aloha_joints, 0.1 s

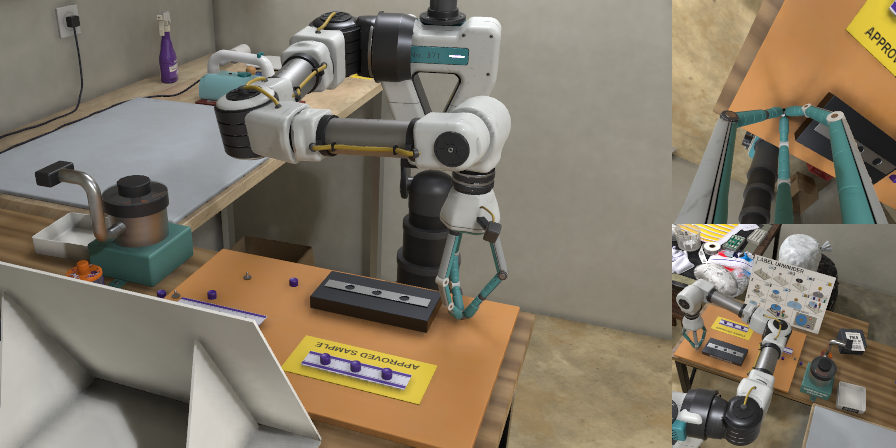R joints 87 12 -82 87 -98 97 -11, 489 99 27, 0 0 -100, -9 -100 0, 5, tips 0 -8 200, 8 4 200, -8 5 199. Torso joints 301. Camera 1480 133 628, -88 -21 -42, -23 97 0
[1.515, 0.207, -1.423, 1.524, -1.710, 1.685, -0.185, 0.03, 0.000, -0.008, 0.200, 0.008, 0.004, 0.200, -0.008, 0.005, 0.199, 0.301]

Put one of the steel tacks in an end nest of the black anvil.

[1.514, 0.207, -1.423, 1.524, -1.711, 1.684, -0.185, 0.00, 0.000, -0.003, 0.200, 0.003, 0.001, 0.200, -0.005, 0.002, 0.199, 0.301]
